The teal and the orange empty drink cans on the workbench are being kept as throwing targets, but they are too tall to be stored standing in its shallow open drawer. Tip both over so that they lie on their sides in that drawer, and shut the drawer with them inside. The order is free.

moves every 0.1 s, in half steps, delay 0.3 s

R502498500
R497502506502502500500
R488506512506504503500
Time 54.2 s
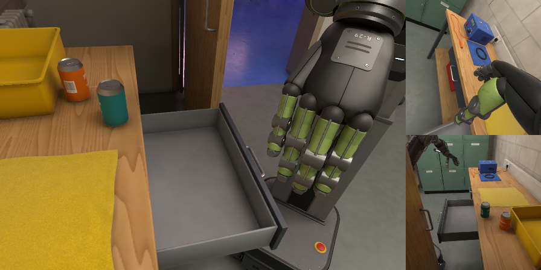C542 R534553297500600500448500414084t516498613i525600610m507602614r489602610l471598591e538486395

R472512524509510506500
R455520537515516508500
R439528551520520511500
R425534561524524514500e498500500
R418538566528526517500e497504495
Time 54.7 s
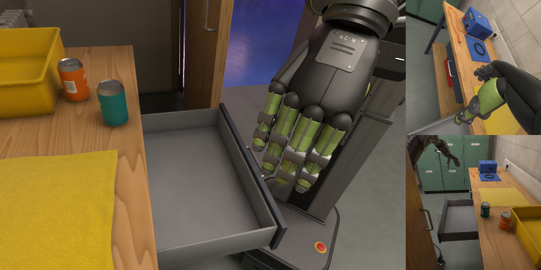C542 R528555302497600506443503418084t516498613i525600610m507602614r489602610l471598591e538486395

R416540568528526517500
R417538566528526517500
R417538566528528517500
R417538566528528517500e494514475
R417538566528526515500e488520472
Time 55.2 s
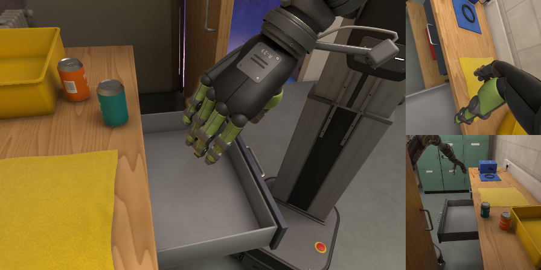C542 R505566320488594532424512436084t516498613i525600610m507602614r489602610l471598591e538486394

R414540567528526515500e487526468
R414540567528528517500e488530464
R416540568528528517500e484538461
R417538566528526517500e480544460
R416540568528526517500e478554460
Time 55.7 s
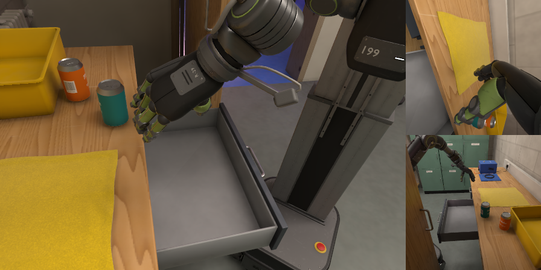C542 R485575336488583555411515458084t516498613i525600610m507602614r489602610l471598591e535492387

R414540569528526517500e474564461
R414540569528526517500e472576463
R414540569528526517500e471586469
R421538564526524516500
R428534557522522514500
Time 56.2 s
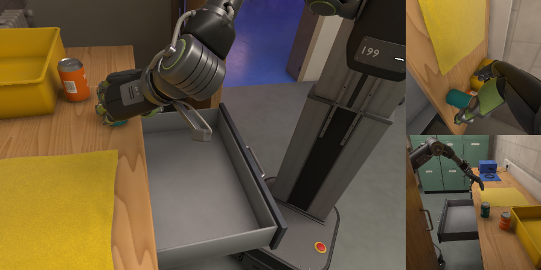C542 R462586355494564577401509485084t516498613i525600610m507602614r489602610l471598591e529506378

R444526546518516511500
R462518532513510508500
R481508517507506505500
hold
hold
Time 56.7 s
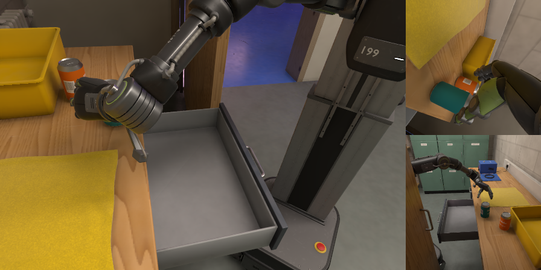C542 R447592367502551586400501501084t516498613i525600610m507602614r489602610l471598591e524528373

hold
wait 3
R504496501
hold
hold
hold
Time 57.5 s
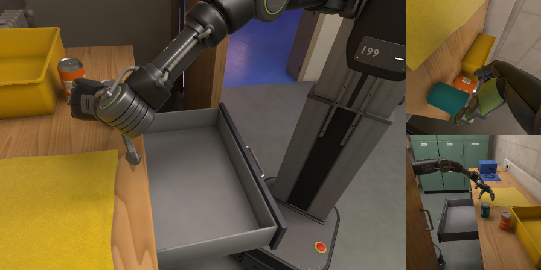C542 R447593367502550587400500502084t516498613i525600610m507602614r489602610l471598591e524530373

R502504512
R501514529
R502528553
R501538569
R502540573
R503536567
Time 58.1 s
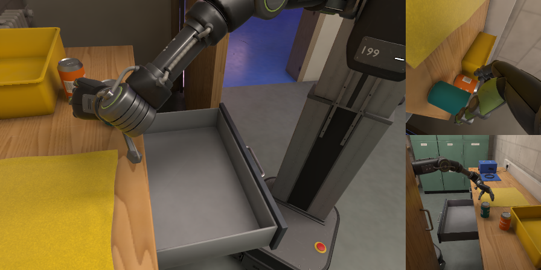C542 R446595371502550587400500502084t516498613i525600610m507602614r489602610l471598591e523528374

R505524547e489494520
R503512529
R502504512
hold
hold
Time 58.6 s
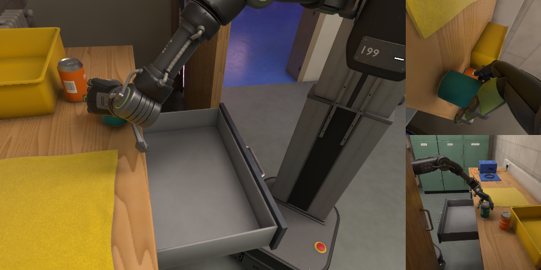C542 R447603386502550587400500502084t516498613i525600610m507602614r489602610l471598591e520526379

Rt500503500i500498501m500497500r500498501l500498501
Rt500505500i500496501m500495500r500496501l501497502
Rm500495500r500496501
Rt500504500m500495500r500496501
Rt500504500m500495500r500494500l500498501
Rt500505500m500495500l500497501
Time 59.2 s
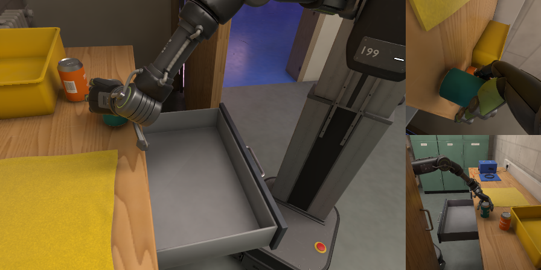C542 R446604387502550587400500502079t516502613i525597611m506598614r489598611l471595592e520526379

Rm500495500r500496500
Rt500504500m500495500r500496500
Rt500504500i500504499m500495500r500495500l500502499
Rt500504500m500495500l500503499
Rt500504500m500495500r500495500
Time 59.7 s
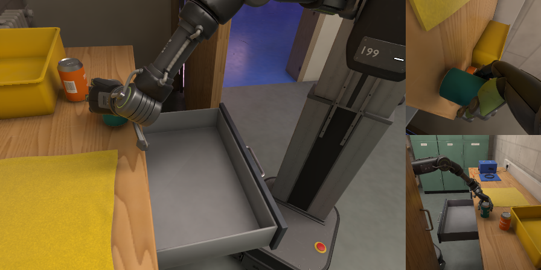C542 R446604387502550587400500502071t516507613i525596611m506592614r489592611l471592594e520526379

Rt500501500m500499500r500502500l500499501
Rt500506500i500497501m500499500l500494503
Rt500511500i500495502m500498500
Rt500512500
R504496501t500511499i500495501m500494500r500499500
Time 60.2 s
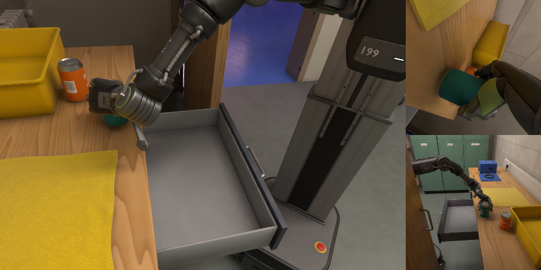C542 R446604387502550587400500502068t516510613i525600610m506588614r489588611l471593594e520526379

R502492500t500510499i500497501m500492500r500498500
R502480500t500510499i500498501m500490500r500497500
R502466500t500511499r500497500
R504452501r500499500
R504446501r500499500l501499500
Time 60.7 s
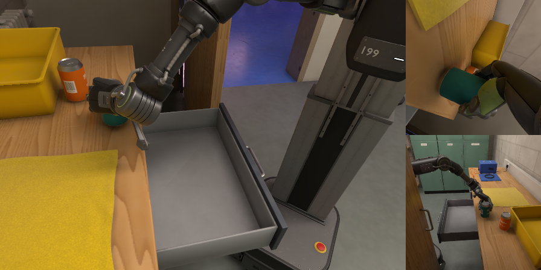C542 R446603387502550587400500502061t516513614i525592612m506589614r489588611l471589595e520525380

R502454500
R502468500
R502482500r500498500l500503499
R502492500
hold
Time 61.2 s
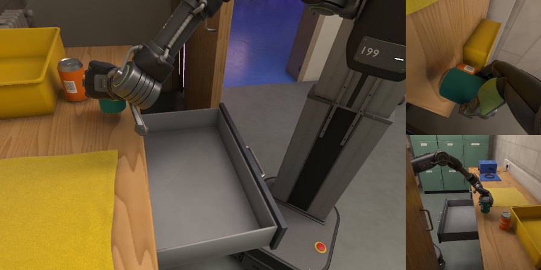C542 R447592387502550587400500502061t516513614i525592612m506589615r489588611l472588595e521517381

hold
R510496500496498499500
R523496498490494496500
R540494492485490492500
R554496490480488489500e512438536
R565494488474484486500
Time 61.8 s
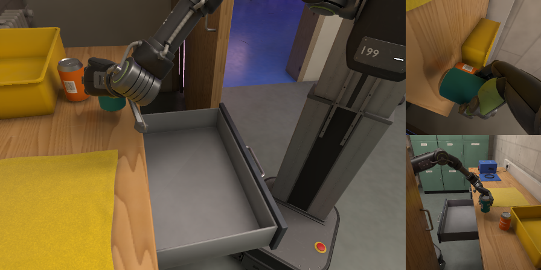C542 R448591387501552585400501501061t516513614i525592612m506588615r489587611l472591594e522513382

R571496487470484483500
R575496488468484483500
R575496486468482483500
R570500483470482483500e518458564
R566504480471482481500
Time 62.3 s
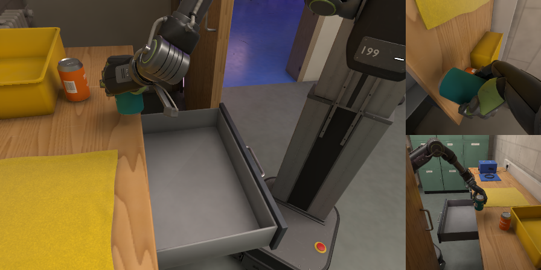C542 R461591384498568573401511487061t516513614i525592612m506588615r489587611l472591594e527497393

R560512477471484481500
R555518472471484481500
R548524465470482483500
R545530461468482483500
R541536460468482483500e489508516
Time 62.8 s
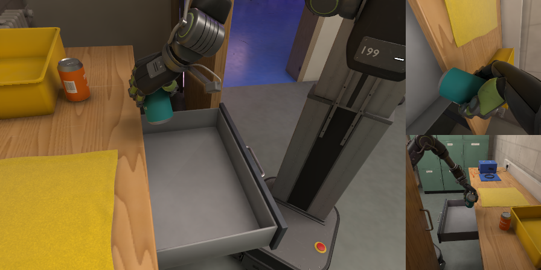C542 R479594378500586551408520466061t516513614i525592612m506588615r489587611l472591594e531489407

R537538457468482483500e487512506
R537540457470482483500e478520511
R538540455470482483500
R535542457468482483500
R535542457468482483500
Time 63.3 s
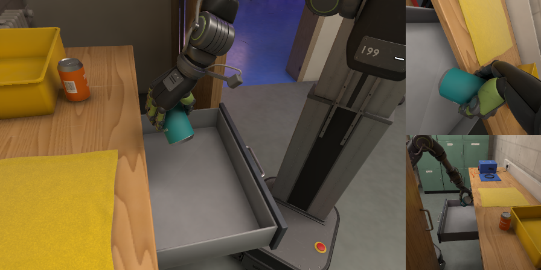C542 R488602368506595529417521448061t516513614i525592612m506588615r489587611l472591594e528491411

R535540457468484483500
R534540455468484485500
R536544455468482485500
R533546457468482483500
R533548459470482483500
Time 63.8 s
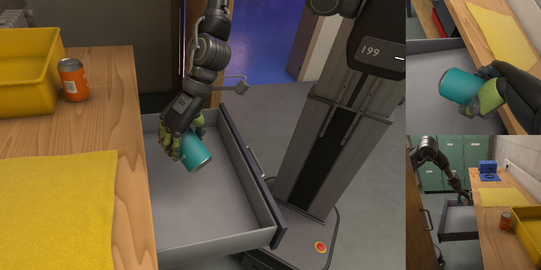C542 R497613356519598505430517431061t516513614i525592612m506588615r489587611l472591594e518506421

R529550460470482485500
R521550471474486488500
R513552480478488488500
R510552487481492491500
R508558491487494494500e497556481
